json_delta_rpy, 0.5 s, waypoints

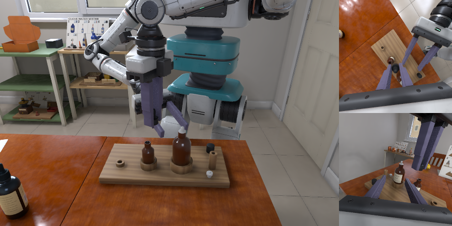R 434 41 97, 58 78 -24, 80 -60 0, 68. L 504 14 159, 1 0 -100, -99 11 -1, 26. Base. Camera 974 274 446, -81 -37 -45, -41 91 0

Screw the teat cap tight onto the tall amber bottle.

{"right": {"position": {"x": 51.6, "y": 42.5, "z": -18.5}, "rotation": {"roll": -1.0, "pitch": 0.5, "yaw": -2.5}}, "left": {"position": {"x": -8.8, "y": 77.0, "z": 12.6}, "rotation": {"roll": 0.4, "pitch": 0.6, "yaw": 20.9}, "grip": 0.00}, "base": {"forward": -0.1, "left": 0.0, "turn_left": 0.0}}
